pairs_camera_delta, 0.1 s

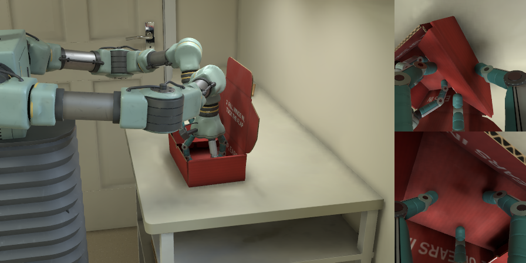R 29 90 1478, 1 92 38, -26 -37 89, 78, tips 0 -47 146, 40 24 146, -41 24 147. L 0 3 1575, 11 99 2, -23 1 97, 67, tips 0 34 147, 38 -28 147, -35 -26 146. Base. Camera 641, 0 -93 -37

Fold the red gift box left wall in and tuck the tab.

R: position x=+0 y=+15 z=+5 rotation rx=-0.9 ry=+0.0 rz=+0.1 grip=+9 thumb thumb_x=+0 thumb_y=-2 thumb_z=+0 index index_x=+4 index_y=+5 index_z=+2 middle middle_x=-4 middle_y=+4 middle_z=+0 | L: position x=+6 y=+20 z=+13 rotation rx=+8.8 ry=-1.1 rz=+1.3 grip=-22 thumb thumb_x=+0 thumb_y=-6 thumb_z=+0 index index_x=-8 index_y=+11 index_z=+0 middle middle_x=+8 middle_y=+10 middle_z=+0 | base forward=+0 left=+0 turn_left=+0.0
